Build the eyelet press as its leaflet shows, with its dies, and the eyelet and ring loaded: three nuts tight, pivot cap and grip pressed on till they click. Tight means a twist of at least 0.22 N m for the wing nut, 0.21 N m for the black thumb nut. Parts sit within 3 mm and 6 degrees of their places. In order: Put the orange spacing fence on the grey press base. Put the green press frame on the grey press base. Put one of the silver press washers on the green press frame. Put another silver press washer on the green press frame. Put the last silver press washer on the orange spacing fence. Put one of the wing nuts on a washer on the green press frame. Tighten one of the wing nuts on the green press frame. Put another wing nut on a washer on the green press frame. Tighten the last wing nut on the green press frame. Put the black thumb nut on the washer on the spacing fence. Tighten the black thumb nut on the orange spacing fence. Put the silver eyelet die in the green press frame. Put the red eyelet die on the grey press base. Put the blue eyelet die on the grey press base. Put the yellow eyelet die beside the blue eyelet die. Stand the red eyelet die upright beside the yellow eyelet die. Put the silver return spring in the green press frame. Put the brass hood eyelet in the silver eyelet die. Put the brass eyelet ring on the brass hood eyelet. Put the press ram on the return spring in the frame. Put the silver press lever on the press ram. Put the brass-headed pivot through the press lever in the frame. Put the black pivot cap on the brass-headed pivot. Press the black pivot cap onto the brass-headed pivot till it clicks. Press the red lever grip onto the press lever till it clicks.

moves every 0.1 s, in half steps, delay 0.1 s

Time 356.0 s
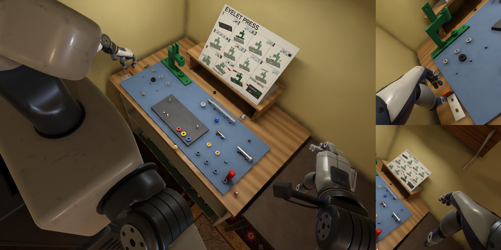C559 R577621289516594531543466584096t515488623i521606624m504606625r487607622l472604602e534622186 L420723478500600500417500444026t515474624i524433626m506433625r490460566l479461559e374649394

Le539546479
Le544544481
Le549542481
Le552538484
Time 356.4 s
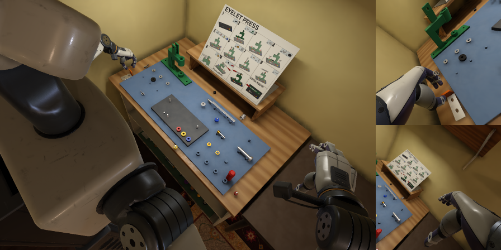C559 R577621289516594531543466584096t515488623i521606624m504606625r487607622l472604602e534622186 L420723479500600500417500444026t515474624i524433626m506433625r490460566l479461559e381658390

Le550530490
hold
hold
hold
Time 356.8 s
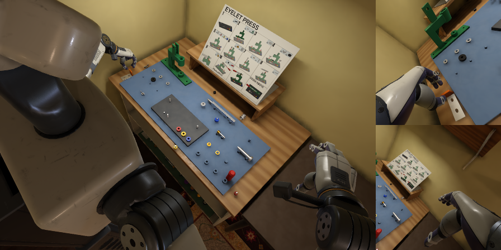C559 R577621289516594531543466584096t515488623i521606624m504606625r487607622l472604602e534622186 L421723478500600500417500444026t515474624i524433626m506433625r490460566l479461559e390664387

hold
L499516503
L499534503
L501546502
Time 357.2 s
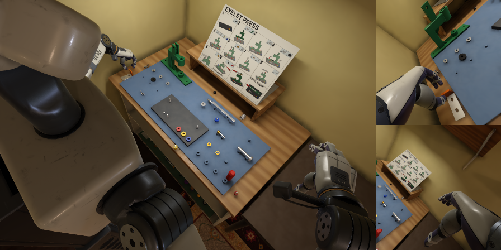C559 R577621289516594531543466584096t515488623i521606624m504606625r487607622l472604602e534622186 L420724479500600500417500444026t515474624i524433626m506433625r490460566l479461559e390664388

L500544500
L500536500
L499528498
L500514500
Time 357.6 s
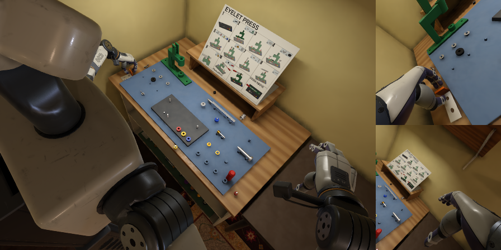C559 R577621289516594531543466584096t515488623i521606624m504606625r487607622l472604602e534622186 L420733479500600500417500444026t515474624i524433626m506433625r490460566l479461559e394664390

hold
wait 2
Lt500495500i500506500m500505500
hold
Lt500495500i500506500m500505500
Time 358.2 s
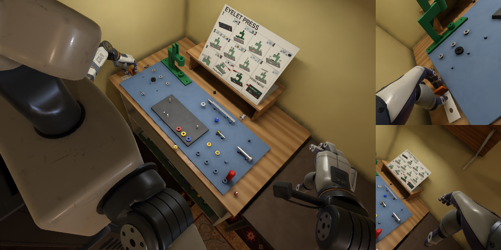C559 R577621289516594531543466584096t515488623i521606624m504606625r487607622l472604602e534622186 L420734479500600500417500444024t515473624i524434626m506434625r490460566l479461559e394664390

Lt500495500i500506500m500505500
Lt500496500i500506500m500505500
Lt500496500i500506500m500505500
Lt500495500i500506500m500505500
